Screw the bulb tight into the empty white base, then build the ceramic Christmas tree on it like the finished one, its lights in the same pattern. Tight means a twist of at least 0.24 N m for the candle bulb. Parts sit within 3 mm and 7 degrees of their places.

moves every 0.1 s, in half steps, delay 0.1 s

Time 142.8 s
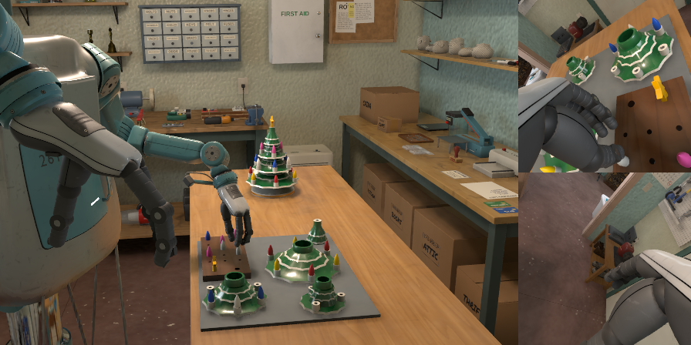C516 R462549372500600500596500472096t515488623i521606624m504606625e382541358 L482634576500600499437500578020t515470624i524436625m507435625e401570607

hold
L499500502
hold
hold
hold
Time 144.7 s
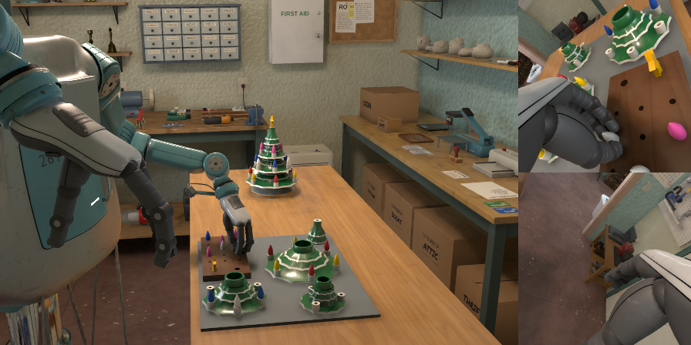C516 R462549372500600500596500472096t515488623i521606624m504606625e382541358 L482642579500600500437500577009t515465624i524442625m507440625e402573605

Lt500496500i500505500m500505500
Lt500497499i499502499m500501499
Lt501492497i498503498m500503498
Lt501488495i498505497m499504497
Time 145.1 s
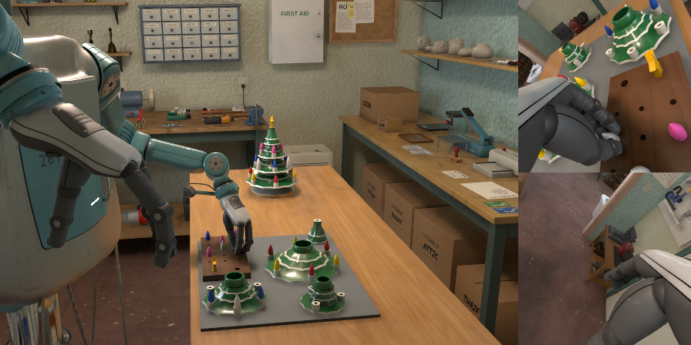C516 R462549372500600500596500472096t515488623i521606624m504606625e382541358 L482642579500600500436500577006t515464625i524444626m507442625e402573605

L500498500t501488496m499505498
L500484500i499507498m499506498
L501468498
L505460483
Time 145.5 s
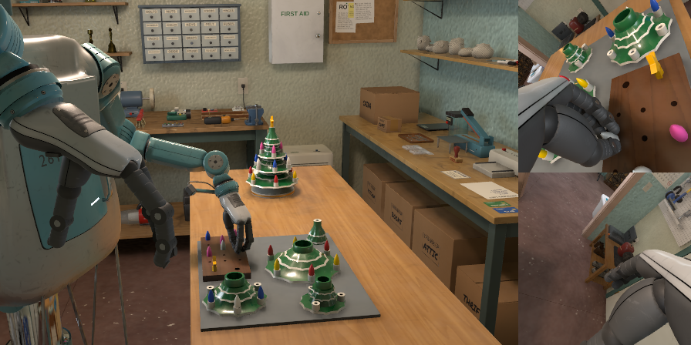C516 R462549372500600500596500472096t515488623i521606624m504606625e382541358 L482640579500600500437500577004t515462624i524444625m506442625e401573605

L511460463i498505498m500506497
L520468431
L529478399
L534488382
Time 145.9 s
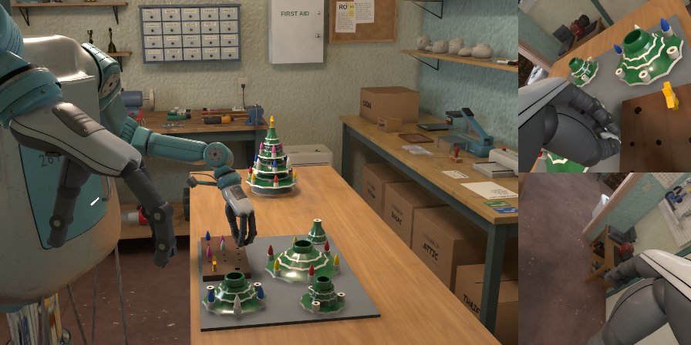C516 R462549372500600500596500472096t515488623i521606624m504606625e382541358 L485633568500600500437500577004t515462624i523445625m506443625e403571606

L535496376
L533504379e553556442
L530512391
L522520422
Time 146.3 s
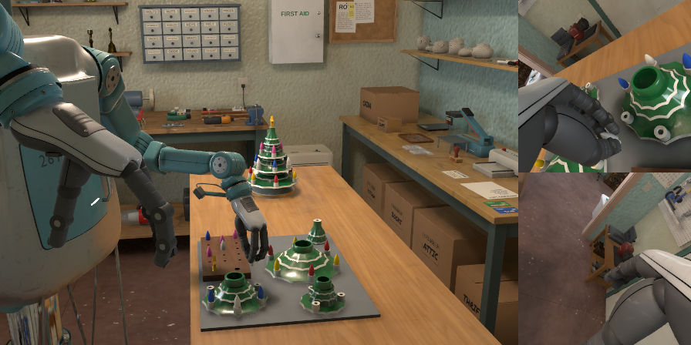C516 R462549372500600500596500472096t515488623i521606624m504606625e382541358 L492633543500600500436500577004t515462624i523445625m506442625e415581598

L513524453
L504516480
hold
hold
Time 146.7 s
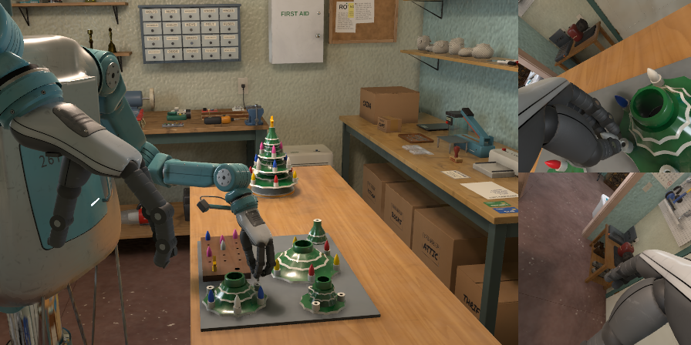C516 R462549372500600500596500472096t515488623i521606624m504606625e382541358 L495636534500600500436500577004t515462624i523445625m506442625e420587590

L500500500
L500502500
L500506500
L498510499
L498510499
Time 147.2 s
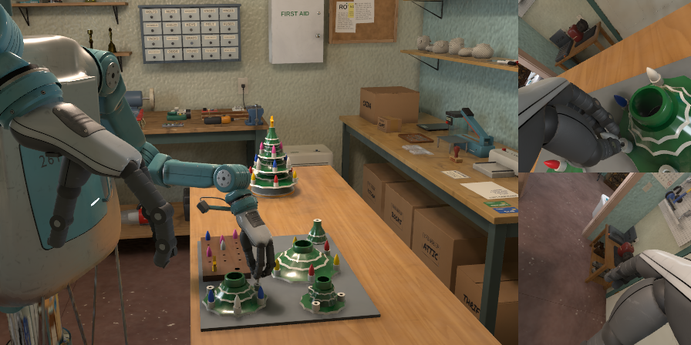C516 R462549372500600500596500472096t515488623i521606624m504606625e382541358 L495637534500600500436500577004t515462624i523445625m506442625e420587590

L500510500
L500512500
L500512500
L500510500
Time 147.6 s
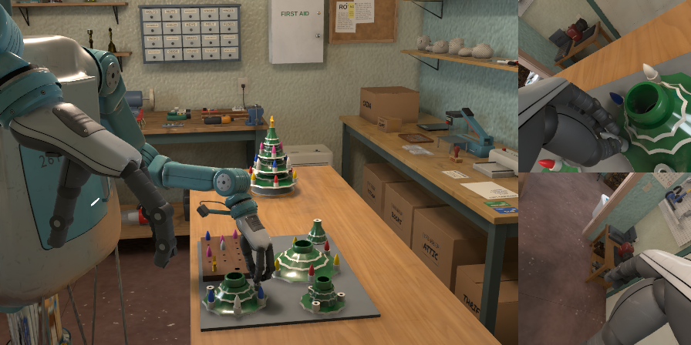C516 R462549372500600500596500472096t515488623i521606624m504606625e382541358 L495640534500600500437500577004t515462624i523445625m506443625e419587589

L500510500
hold
hold
hold
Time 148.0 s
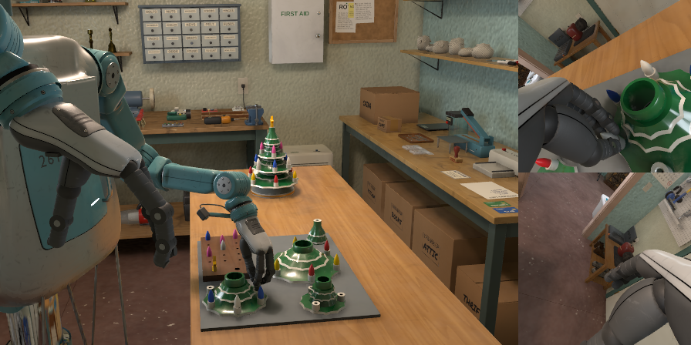C516 R462549372500600500596500472096t515488623i521606624m504606625e382541358 L495641534500600500436500577004t515462624i523445625m506443625e419587589

Lt500494498i500502499m500503499
Lt500501500i500501500m500501500
Li500499500m500499500
L500502500t500501500i500498500m500498500
Lt500501500i500497500m500497500
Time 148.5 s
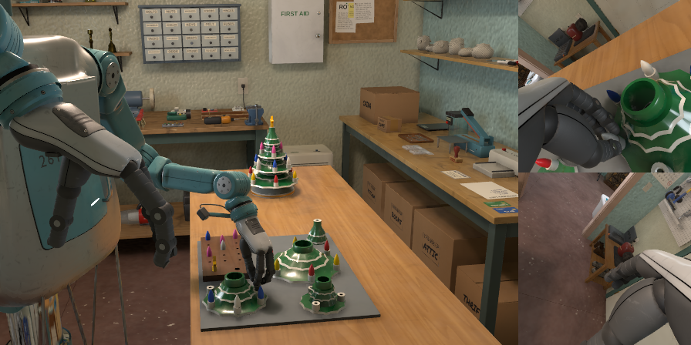C516 R462549372500600500596500472096t515488623i521606624m504606625e382541358 L495641534500600500436500577007t515464624i524444625m506442625e419587589

Lt500502500i500497500m500497500
Lt500506500i500493500m500495500
hold
hold
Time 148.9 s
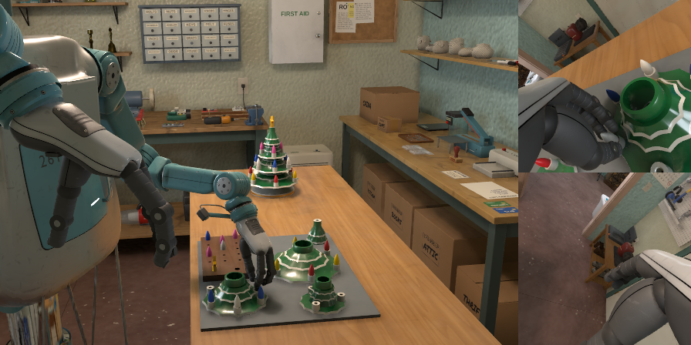C516 R462549372500600500596500472096t515488623i521606624m504606625e382541358 L495641534500600500436500577015t514468624i524439625m506437625e419587589

hold
L500486500
L500464500t501500500
L498456510500506500500
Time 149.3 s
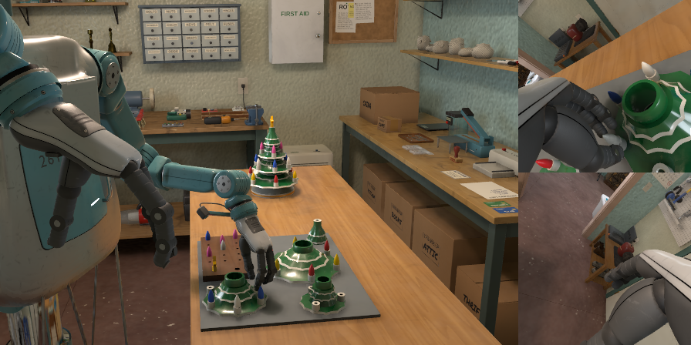C516 R462549372500600500596500472096t515488623i521606624m504606625e382541358 L495639534500600500437500577020t515471624i524436625m506435625e419587589

L492460525500520500500
L480472548500532500500
L469484574500540500500e492446560
L461494592500544500500e482444559
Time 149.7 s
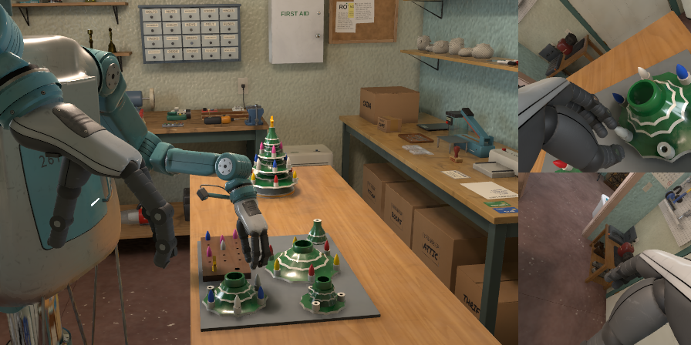C516 R462549372500600500596500472096t515488623i521606624m504606625e382541358 L492632541500600500450500587020t515471624i524436625m506435625e420581597

L455500603500542500500e478444553
L453504608499540502500e475450544
L454508611501540503500e478458532
L454512609502542501500
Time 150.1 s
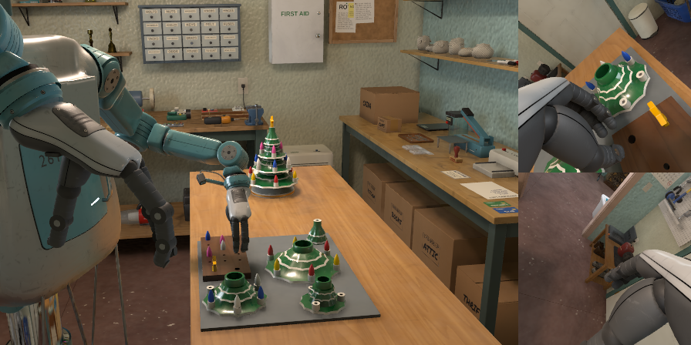C516 R462549372500600500596500472096t515488623i521606624m504606625e382541358 L482632563500600500479500598020t515471624i524436625m506435625e415569608

L457514603500544500500
L461512588500542500500
L470508566502538501500
L483506541502528501500
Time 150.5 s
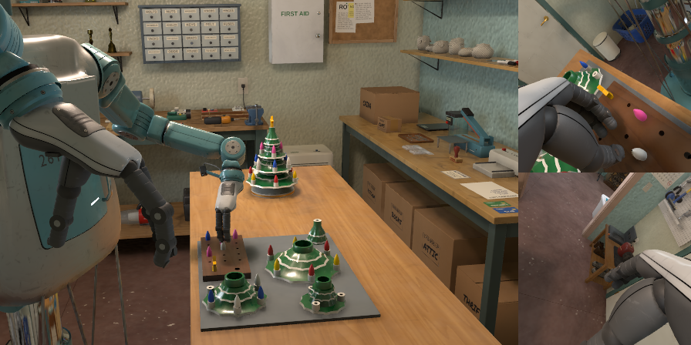C516 R462549372500600500596500472096t515488623i521606624m504606625e382541358 L474634583501600499509501600020t515471624i524436625m506435625e413563612

L493504517
L498502504
hold
hold
L500516500
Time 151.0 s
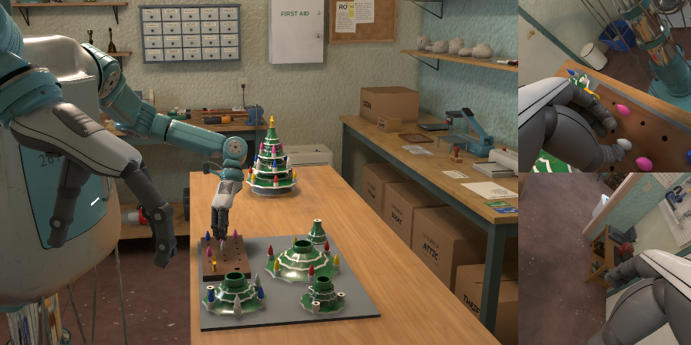C516 R462549372500600500596500472096t515488623i521606624m504606625e382541358 L472635587500600500518500598020t515471624i524436625m506435625e415562613

L500532500
L500538500
L500532500t500498500i500502500m501502500
L500520500t500496500i500504500m501505500
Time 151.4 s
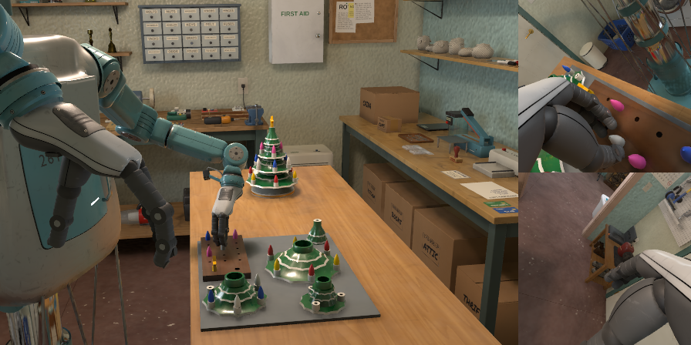C516 R462549372500600500596500472096t515488623i521606624m504606625e382541358 L472640587500600500518500598020t515471624i524436625m506435625e416565611

Li500504500
Lt500496500i500504500m500505500
Lt500497500i500504500m500505500
Lt500497500i500504500m500505500
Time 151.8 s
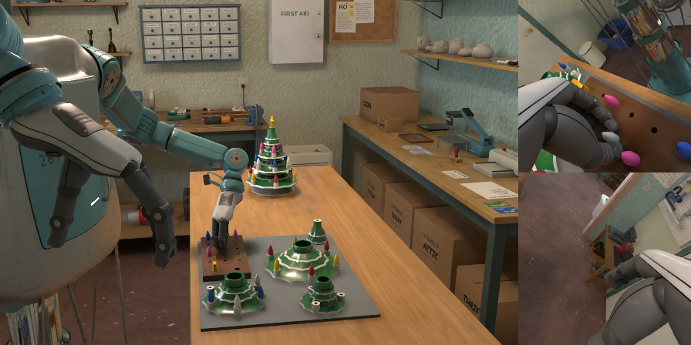C516 R462549372500600500596500472096t515488623i521606624m504606625e382541358 L472643587500600500518500598011t515467624i524440625m507440625e416566610

Lt500496500i500505500m499500500
Lt500501500i500505500
Lt500498500i500501500m500503499
Lt500494498i499502499m500506498
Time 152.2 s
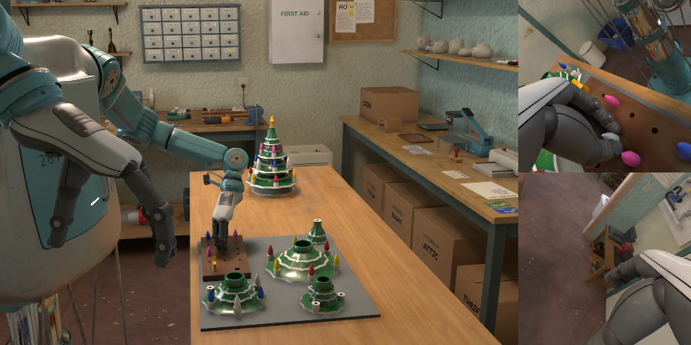C516 R462549372500600500596500472096t515488623i521606624m504606625e382541358 L472642587500600500518500598007t516465625i524444626m506442626e416566610

L500498500t501490497i499502498m500506498
L500484500i499503498
L499466497500502500500t500491497i499504498m500506498
L498452488
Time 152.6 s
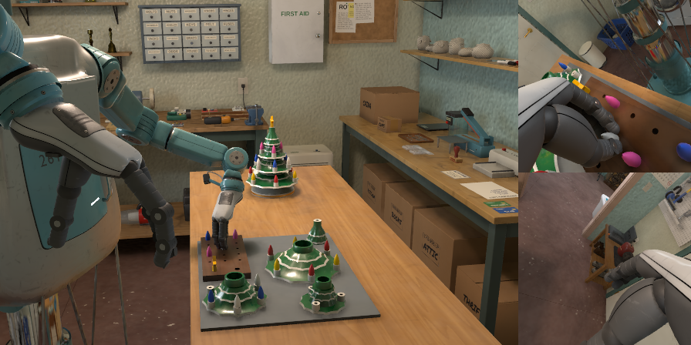C516 R462549372500600500596500472096t515488623i521606624m504606625e382541358 L472641587500600500518500598005t516463624i524444625m506443625e416565611

L498446473499504502500
L497448440499508502500i499504499
L494458406500510500500
L492472384500510500500
